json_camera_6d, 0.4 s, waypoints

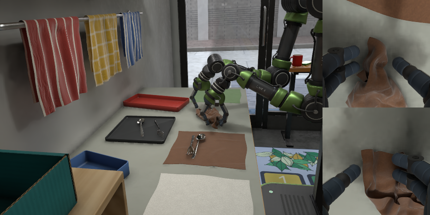R 212 -9 1462, 6 94 33, 92 8 -39, 40, tips 0 -29 145, 12 28 146, -12 28 146. L 238 64 1257, 6 94 33, -99 2 14, 42, tips 0 30 146, 12 -29 147, -12 -29 146. Base. Camera 515, -6 -94 -33
{"right": {"position": [0.212, -0.009, 1.462], "rotation": [0.397, -0.324, 0.858, 0.916, 0.080, -0.394], "gripper": 0.040, "thumb": [0.000, -0.029, 0.145], "index": [0.012, 0.028, 0.146], "middle": [-0.012, 0.028, 0.146]}, "left": {"position": [0.238, 0.064, 1.257], "rotation": [-0.127, 0.339, -0.932, -0.990, 0.017, 0.141], "gripper": 0.042, "thumb": [0.000, 0.030, 0.146], "index": [0.012, -0.029, 0.147], "middle": [-0.012, -0.029, 0.146]}, "base": [0.000, 0.000, 0.000]}

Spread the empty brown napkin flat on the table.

{"right": {"position": [0.213, 0.000, 1.465], "rotation": [0.397, -0.324, 0.859, 0.916, 0.082, -0.393], "gripper": 0.040, "thumb": [0.000, -0.029, 0.146], "index": [0.012, 0.028, 0.147], "middle": [-0.012, 0.028, 0.146]}, "left": {"position": [0.239, 0.073, 1.260], "rotation": [-0.127, 0.340, -0.932, -0.990, 0.017, 0.141], "gripper": 0.042, "thumb": [0.000, 0.030, 0.146], "index": [0.012, -0.029, 0.147], "middle": [-0.012, -0.029, 0.146]}, "base": [0.000, 0.000, 0.000]}
